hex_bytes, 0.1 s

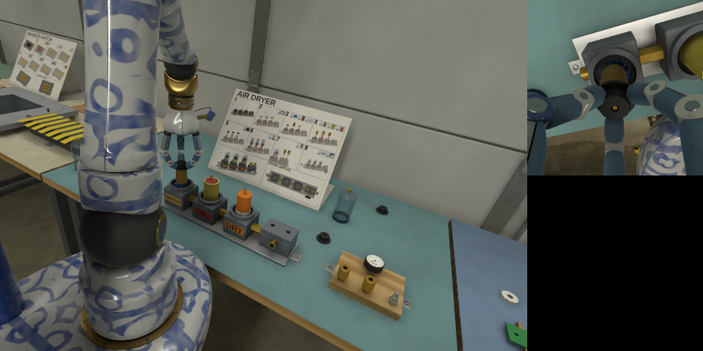R -172 371 694, 0 100 0, 29 0 -96, 23, tips 0 -18 146, 18 10 147, -18 9 147. Base. Camera 510, 6 48 87, 99 -13 0

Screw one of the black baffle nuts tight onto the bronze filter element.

800800800800800800C7B8007D680C82E81A80C7DA81380C800800800
